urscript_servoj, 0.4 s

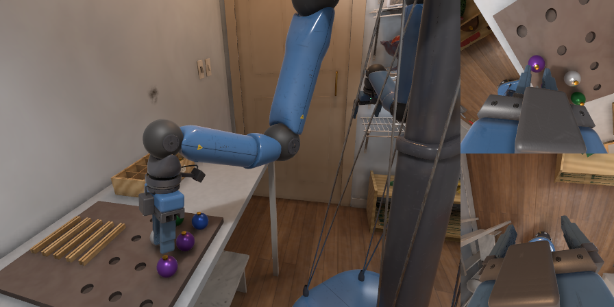R joints 33 -4 117 0 -93 0, 412 -432 80, 29 -19 -94, -54 -84 0, 94. L joints 98 15 99 0 -103 0, 15 688 99, -3 19 -98, 99 13 0, 26. Torso joints 781. Base. Camera -489 751 477, 84 -40 -37, -46 -88 -9
servoj([0.5776, -0.0659, 2.0370, 0.0015, -1.6214, -0.0056]) # right
rq_move(0) # right
servoj([1.7072, 0.2596, 1.7252, -0.0011, -1.7951, -0.0053]) # left
rq_move(184) # left
set_torso([0.781])
set_base([0.000, 0.000, 0.0000])

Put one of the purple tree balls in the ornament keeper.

servoj([1.7089, 0.2453, 1.6609, 0.0011, -1.7135, -0.0066]) # left
set_base([0.000, 0.000, -0.0001])
